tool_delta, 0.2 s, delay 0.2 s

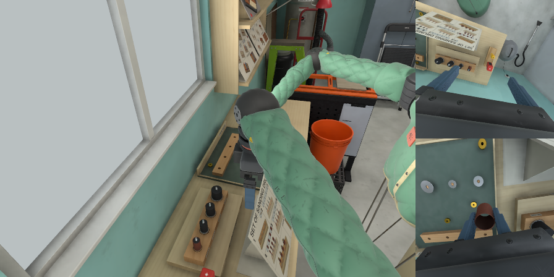R 191 864 1014, 0 100 0, -24 0 -97, 37. L 80 475 448, 0 100 0, -26 0 -97, 110. Base. Camera 1058, -4 59 81, 100 6 0

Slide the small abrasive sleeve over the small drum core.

R463593490499500489494 L500501500500500500500 B500500500
